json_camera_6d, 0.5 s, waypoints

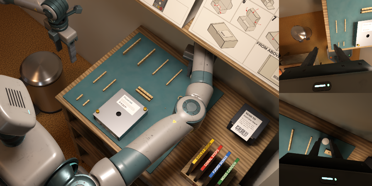R 242 -77 1570, -3 50 87, 89 41 -20, 38. L -291 -157 1413, -3 51 86, 75 58 -32, 72. Base. Camera 1331, 3 -51 -86
{"right": {"position": [0.242, -0.077, 1.570], "rotation": [0.453, -0.765, 0.458, 0.891, 0.406, -0.202], "gripper": 0.038}, "left": {"position": [-0.291, -0.157, 1.413], "rotation": [0.666, -0.630, 0.400, 0.745, 0.584, -0.321], "gripper": 0.072}, "base": [0.000, 0.000, 0.000]}

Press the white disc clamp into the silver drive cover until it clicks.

{"right": {"position": [0.223, -0.076, 1.549], "rotation": [0.453, -0.765, 0.458, 0.891, 0.406, -0.202], "gripper": 0.000}, "left": {"position": [-0.291, -0.157, 1.413], "rotation": [0.666, -0.630, 0.400, 0.745, 0.585, -0.320], "gripper": 0.072}, "base": [0.000, 0.000, 0.000]}
